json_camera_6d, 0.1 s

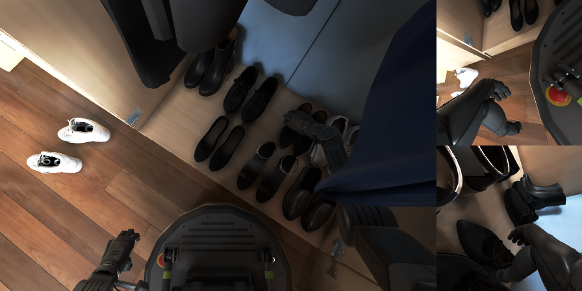R 351 -95 851, 32 -17 93, -84 -51 19, 72, tips 15 3 125, 21 90 125, 4 90 125, -12 90 122, -27 93 108. L -288 357 634, -12 54 83, -1 84 -54, 63, tips 15 -8 124, 21 -86 125, 4 -86 125, -13 -86 122, -27 -88 110. Base. Head 0 46. Camera 870, 0 -23 -97
{"right": {"position": [0.351, -0.095, 0.851], "rotation": [-0.445, 0.841, 0.307, -0.837, -0.512, 0.191], "gripper": 0.072, "thumb": [0.015, 0.003, 0.125], "index": [0.021, 0.090, 0.125], "middle": [0.004, 0.090, 0.125], "ring": [-0.012, 0.090, 0.122], "little": [-0.027, 0.093, 0.108]}, "left": {"position": [-0.288, 0.357, 0.634], "rotation": [0.993, 0.072, 0.094, -0.009, 0.840, -0.543], "gripper": 0.063, "thumb": [0.015, -0.008, 0.124], "index": [0.021, -0.086, 0.125], "middle": [0.004, -0.086, 0.125], "ring": [-0.013, -0.086, 0.122], "little": [-0.027, -0.088, 0.110]}, "base": [0.000, 0.000, 0.000], "head": [-0.002, 0.804]}

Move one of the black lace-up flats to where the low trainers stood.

{"right": {"position": [0.354, -0.096, 0.872], "rotation": [-0.445, 0.841, 0.307, -0.837, -0.512, 0.191], "gripper": 0.072, "thumb": [0.015, 0.003, 0.125], "index": [0.021, 0.090, 0.125], "middle": [0.004, 0.091, 0.125], "ring": [-0.012, 0.091, 0.122], "little": [-0.027, 0.093, 0.108]}, "left": {"position": [-0.288, 0.357, 0.634], "rotation": [0.993, 0.071, 0.094, -0.009, 0.839, -0.543], "gripper": 0.063, "thumb": [0.015, -0.008, 0.124], "index": [0.021, -0.086, 0.125], "middle": [0.004, -0.085, 0.125], "ring": [-0.013, -0.086, 0.122], "little": [-0.028, -0.090, 0.109]}, "base": [0.000, 0.000, 0.000], "head": [-0.002, 0.803]}
